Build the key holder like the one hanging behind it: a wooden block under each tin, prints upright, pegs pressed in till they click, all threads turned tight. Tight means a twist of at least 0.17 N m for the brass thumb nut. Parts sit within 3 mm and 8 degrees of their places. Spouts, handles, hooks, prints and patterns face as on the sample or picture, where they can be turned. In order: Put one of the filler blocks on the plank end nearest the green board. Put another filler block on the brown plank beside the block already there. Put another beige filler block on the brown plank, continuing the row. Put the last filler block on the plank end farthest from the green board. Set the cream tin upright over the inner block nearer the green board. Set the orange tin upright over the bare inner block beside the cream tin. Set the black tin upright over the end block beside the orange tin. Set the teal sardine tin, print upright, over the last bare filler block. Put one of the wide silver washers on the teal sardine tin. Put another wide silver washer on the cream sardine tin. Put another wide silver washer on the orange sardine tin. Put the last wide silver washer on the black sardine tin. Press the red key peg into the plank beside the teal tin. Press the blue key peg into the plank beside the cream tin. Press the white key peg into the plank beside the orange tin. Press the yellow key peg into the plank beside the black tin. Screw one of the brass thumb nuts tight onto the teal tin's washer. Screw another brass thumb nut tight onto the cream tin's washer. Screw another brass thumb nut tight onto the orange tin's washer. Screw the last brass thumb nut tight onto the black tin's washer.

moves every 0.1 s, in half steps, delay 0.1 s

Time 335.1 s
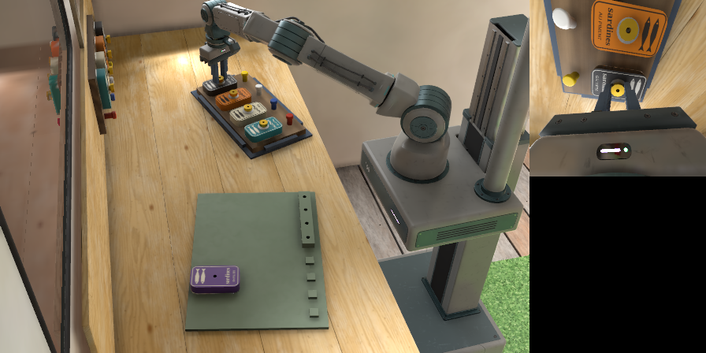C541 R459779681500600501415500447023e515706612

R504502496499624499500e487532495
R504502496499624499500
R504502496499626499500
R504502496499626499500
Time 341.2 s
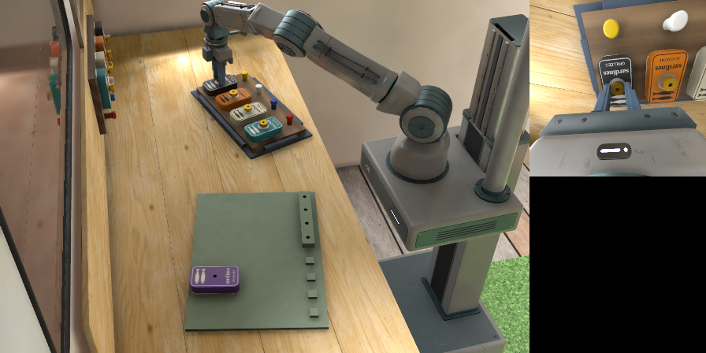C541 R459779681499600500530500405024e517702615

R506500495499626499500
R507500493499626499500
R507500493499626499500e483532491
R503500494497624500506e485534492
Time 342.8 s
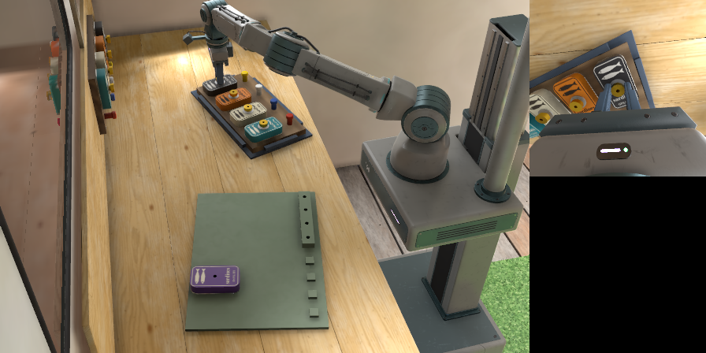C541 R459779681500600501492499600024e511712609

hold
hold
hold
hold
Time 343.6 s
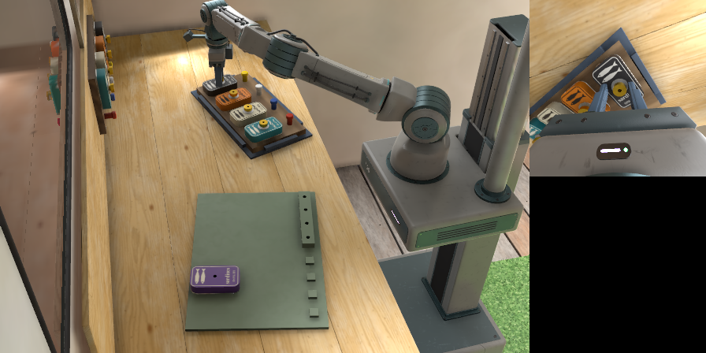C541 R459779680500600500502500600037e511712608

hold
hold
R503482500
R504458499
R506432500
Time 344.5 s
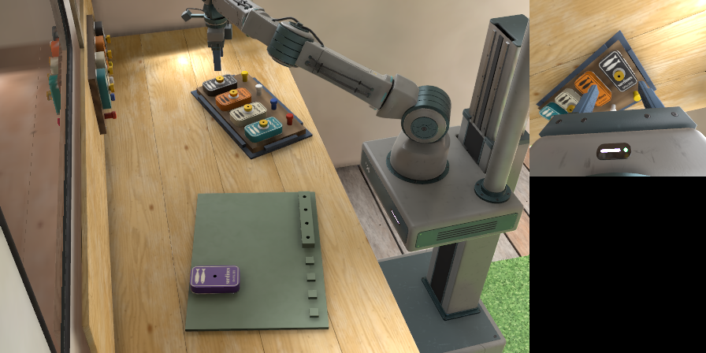C541 R459758680500600500502500600077e515703611

R504454499
R504476499
hold
hold
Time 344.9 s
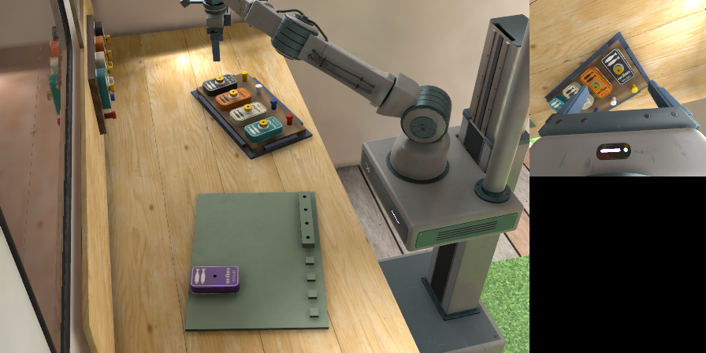C541 R459752680500600500502500600110e517701613

hold
hold
hold
hold
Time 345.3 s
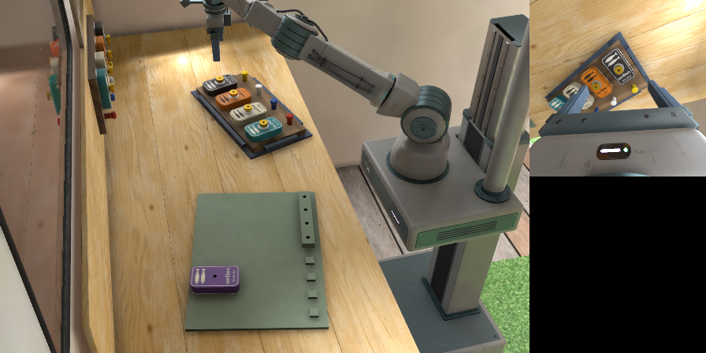C541 R459752680500600500502500600110e517701613

hold
hold
hold
hold
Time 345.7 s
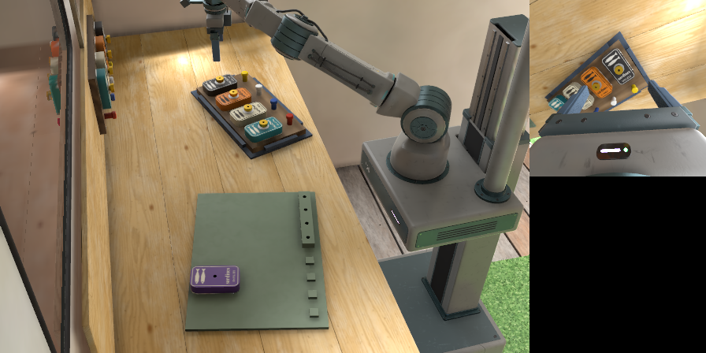C541 R459752680500600500502500600110e517701613

done
